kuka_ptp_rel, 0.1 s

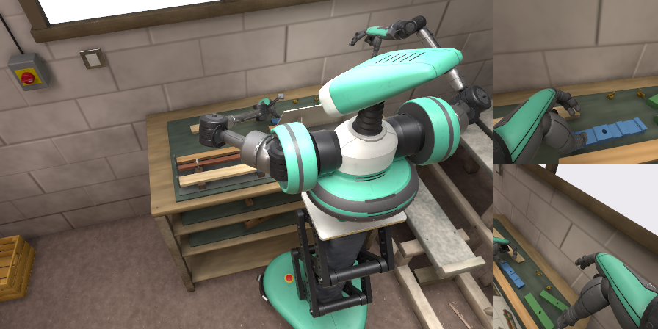R joints 57 62 -29 100 85 -68 5, 546 -269 351, 15 27 -95, 89 38 25, 96, tips 15 -12 123, 24 105 124, 6 106 125, -10 40 66, -21 39 60. L joints 80 41 -108 88 21 -23 117, 601 74 72, 18 -56 -81, -98 -14 -11, 41, tips 15 -19 124, 24 -75 126, 7 -75 125, -10 -40 66, -22 -39 59. Torso joints 333. Base. Camera -578 442 1141, 64 -12 -76, -23 -97 -4

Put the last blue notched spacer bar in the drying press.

R: PTP_REL {A1 0.09, A2 -0.05, A3 -0.03, A4 0.05, A5 -0.07, A6 -0.06, A7 0.10}
L: PTP_REL {A1 2.51, A2 -3.16, A3 -2.61, A4 -1.06, A5 6.01, A6 -0.80, A7 -3.54}
L: GRIP(41.1)
